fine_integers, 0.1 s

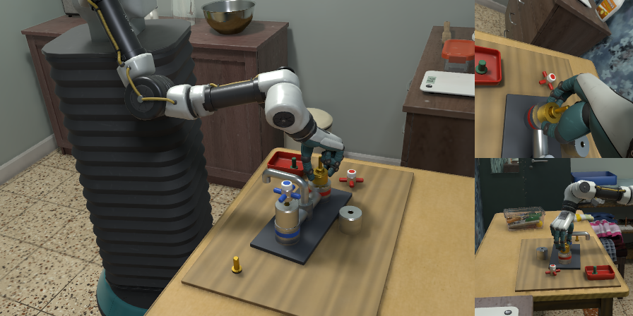R 521 -301 89, 0 -2 -100, 80 61 -1, 30, tips 16 24 124, 24 68 125, 6 69 125, -10 41 57, -22 41 52. Base. Camera 512 -1253 682, -16 85 -50, 99 15 -7
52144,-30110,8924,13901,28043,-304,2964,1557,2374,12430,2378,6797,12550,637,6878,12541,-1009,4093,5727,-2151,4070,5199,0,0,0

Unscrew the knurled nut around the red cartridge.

52215,-30184,8954,7378,30456,-159,1502,1557,3762,12125,2258,5989,12360,550,6069,12247,-1040,4099,5731,-2134,4135,5133,-10,-20,-3
